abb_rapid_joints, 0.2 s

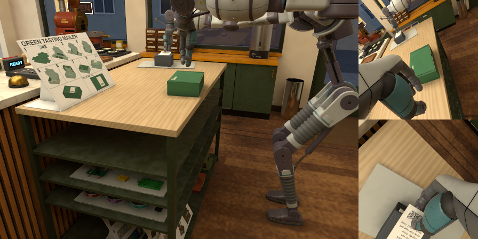R joints 104 29 -62 39 77 -95 89, 949 -304 956, -11 73 -67, 11 -66 -74, 11, tips 22 42 154, 30 73 155, 6 74 155. L joints 55 94 -28 98 127 -74 -68, 552 560 1057, 0 0 -100, -35 94 0, 25, tips 22 -35 153, 30 -81 155, 6 -80 155. Torso joints 447. Base. Camera 290 1557 1240, 26 -88 -39, -96 -29 1
T_ROB_R: MoveAbsJ [103.6,28.8,-61.8,39.5,76.8,-94.7,88.6], vmax, fine, tool0;
T_ROB_R: g_MoveTo 10.9;
T_ROB_R: Set_thumb [21.6,41.9,153.7];
T_ROB_R: Set_index [30.1,72.7,154.9];
T_ROB_R: Set_middle [6.0,73.7,154.5];
T_ROB_L: MoveAbsJ [54.5,93.9,-27.7,98.3,127.5,-74.4,-67.9], vmax, fine, tool0;
T_ROB_L: g_MoveTo 25.0;
T_ROB_L: Set_thumb [21.6,-35.3,153.3];
T_ROB_L: Set_index [29.6,-80.9,154.9];
T_ROB_L: Set_middle [5.7,-80.4,154.6];
Set_torso [446.6];
Set_base [0.0,0.0,0.0];

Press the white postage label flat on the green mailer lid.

T_ROB_R: g_MoveTo 0.6;
T_ROB_R: Set_thumb [21.6,47.9,153.7];
T_ROB_R: Set_index [30.1,66.7,154.9];
T_ROB_R: Set_middle [6.0,68.7,154.5];
T_ROB_L: g_MoveTo 24.8;
T_ROB_L: Set_thumb [21.7,-35.0,153.4];
T_ROB_L: Set_index [29.5,-80.9,154.9];
T_ROB_L: Set_middle [5.7,-80.6,154.7];
Set_base [-0.2,0.2,0.0];
